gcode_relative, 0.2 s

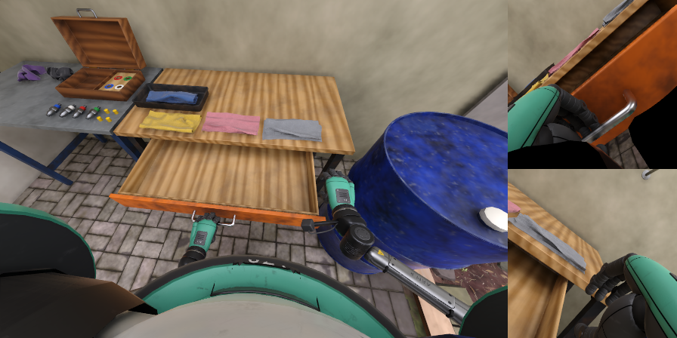R 397 -188 858, 57 0 -82, 82 2 57, 37, tips 15 21 124, 21 73 125, 4 73 125, -13 73 122, -28 76 109. L 264 177 716, 50 2 -87, -87 4 -49, 12, tips 15 -33 125, 21 -60 125, 4 -60 125, -12 -61 121, -27 -63 110. Base. Head 7 53. Camera 99 8 1364, 55 7 -83, 12 -99 -1

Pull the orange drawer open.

T1 G91 G1 X0.0 Y0.0 Z0.0 A0.0 B0.0 C0.0 S37.4
T2 G91 G1 X0.0 Y0.0 Z0.0 A0.0 B0.0 C0.0 S0.5
M100 (base) -7.4 -0.2 0.0
